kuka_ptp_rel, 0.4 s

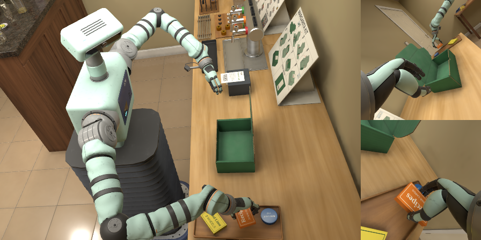R joints 25 74 -30 102 76 -51 29, 503 -376 73, 5 0 -100, 96 28 4, 52, tips 12 5 104, 18 69 105, 3 70 105. L joints 55 84 -64 122 123 -17 -39, 438 162 172, 21 -38 -90, -40 81 -43, 28, tips 13 -20 104, 18 -60 105, 3 -60 105. Torso joints 257. Base. Camera 490 -917 1116, -15 69 -71, 98 4 -18

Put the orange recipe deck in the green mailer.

R: PTP_REL {A1 0.10, A2 0.16, A3 0.18, A4 4.18, A5 -3.68, A6 -3.07, A7 7.94}
R: GRIP(37.5)
L: PTP_REL {A1 -0.21, A2 0.08, A3 0.20, A4 0.05, A5 0.19, A6 -0.02, A7 -0.22}
L: GRIP(28.4)
